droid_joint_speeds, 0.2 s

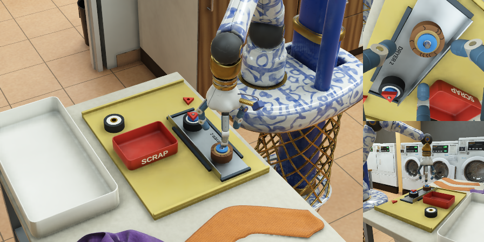R joints -39 20 -2 93 1 68 37, 428 273 107, -1 -1 -100, 100 -1 -1, 73, tips 0 -44 146, 39 22 147, -39 22 147. Torso joints 469. Camera 1166 1216 1107, -42 -65 -63, -84 55 0

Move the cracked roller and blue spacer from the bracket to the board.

[-0.04, 0.03, -0.01, -0.06, 0.00, 0.01, 0.19, 0.49, 0.000, 0.000, 0.000, 0.000, 0.000, 0.000, 0.000, 0.000, 0.000, 0.000]
